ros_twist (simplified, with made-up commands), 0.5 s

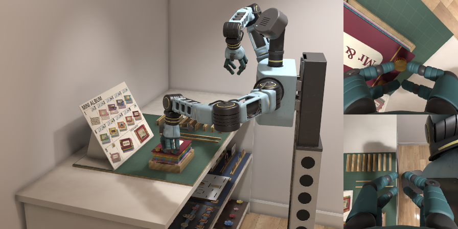R 223 -101 1179, -7 -47 -88, -99 15 0, 11, tips 19 -13 130, 19 14 131, -19 14 131, -19 -14 131. L 453 286 903, 8 4 -100, -44 90 0, 17, tips 19 16 109, 19 -17 110, -19 -9 105, -19 9 105. Base. Camera 57 2023 1669, 20 -93 -32, -98 -21 0

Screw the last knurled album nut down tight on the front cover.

right_twist: {linear: {x: 0.000, y: 0.000, z: 0.000}, angular: {x: 0.00, y: 0.00, z: 0.00}}
right_gripper: {position: 0.011}
right_thumb: {thumb_x: 0.000, thumb_y: 0.000, thumb_z: 0.000}
right_index: {index_x: 0.000, index_y: 0.000, index_z: 0.000}
right_middle: {middle_x: 0.000, middle_y: 0.000, middle_z: 0.000}
right_ring: {ring_x: 0.000, ring_y: 0.000, ring_z: 0.000}
left_twist: {linear: {x: 0.004, y: -0.022, z: 0.000}, angular: {x: 0.00, y: -0.01, z: -1.07}}
left_gripper: {position: 0.002}
left_thumb: {thumb_x: 0.000, thumb_y: 0.000, thumb_z: 0.000}
left_index: {index_x: 0.000, index_y: 0.001, index_z: -0.001}
left_middle: {middle_x: 0.000, middle_y: 0.002, middle_z: -0.001}
left_ring: {ring_x: 0.000, ring_y: 0.000, ring_z: 0.000}
cmd_vel: {linear: {x: 0.000, y: 0.000}, angular: {z: 0.000}}
